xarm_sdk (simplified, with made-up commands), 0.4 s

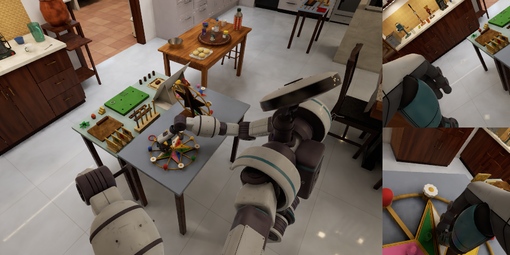R 725 18 842, 1 -1 -100, 72 70 0, 0, tips 21 48 153, 34 68 155, 8 68 154. L 464 583 1333, 4 0 -100, -100 0 -4, 50, tips 21 -23 153, 34 -93 155, 9 -93 155. Base. Camera -61 690 2085, 44 -54 -71, -79 -62 -2
right.set_servo_cartesian([724.8, 18.2, 841.8, -180.0, 0.7, 134.2])
right.set_gripper_position(0)
right.move_thumb(20.9, 47.8, 153.0)
right.move_index(34.0, 67.9, 154.6)
right.move_middle(8.3, 68.3, 153.6)
left.set_servo_cartesian([463.6, 582.7, 1332.9, -177.9, 0.2, -89.9])
left.set_gripper_position(358)
left.move_thumb(21.1, -22.8, 153.1)
left.move_index(33.8, -93.3, 154.7)
left.move_middle(8.8, -93.3, 154.7)
base.move(0.0, 0.0, 0.0)

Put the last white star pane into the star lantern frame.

right.set_servo_cartesian([724.8, 13.4, 834.5, -182.5, -1.1, 134.3])
right.move_thumb(22.0, 57.6, 149.9)
right.move_index(32.7, 62.8, 152.8)
right.move_middle(8.2, 64.6, 151.9)
left.set_servo_cartesian([463.7, 582.6, 1332.8, -177.9, 0.2, -89.9])
left.set_gripper_position(361)
left.move_thumb(21.3, -22.3, 153.0)
left.move_index(33.7, -93.4, 154.7)
left.move_middle(8.8, -93.4, 154.7)
base.move(-0.1, 0.0, 0.0)
